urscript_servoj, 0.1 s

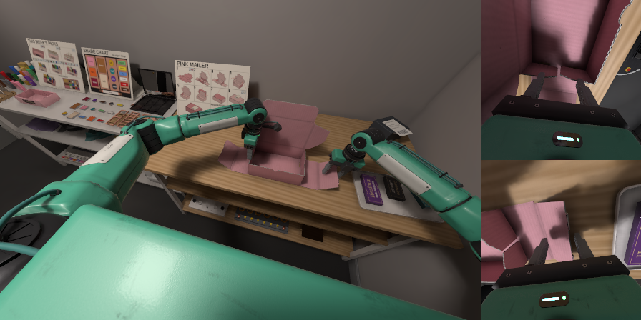R joints 56 44 -65 90 72 -85 41, 618 -256 39, 0 13 -99, 0 -99 -13, 54. L joints 67 27 -75 90 69 -94 -31, 612 101 83, 0 0 -100, -100 1 0, 65. Torso joints 654. Base. Camera 126 19 639, 60 17 -78, 27 -96 0
servoj([0.9859, 0.7620, -1.1412, 1.5717, 1.2626, -1.4852, 0.7163]) # right
rq_move(130) # right
servoj([1.1628, 0.4644, -1.3051, 1.5682, 1.2096, -1.6378, -0.5404]) # left
rq_move(103) # left
set_torso([0.654])
set_base([0.000, 0.000, 0.0000])

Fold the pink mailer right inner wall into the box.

servoj([0.9952, 0.7423, -1.1379, 1.5691, 1.2669, -1.4917, 0.7134]) # right
rq_move(153) # right
servoj([1.1494, 0.4628, -1.3139, 1.5632, 1.1931, -1.6177, -0.5376]) # left
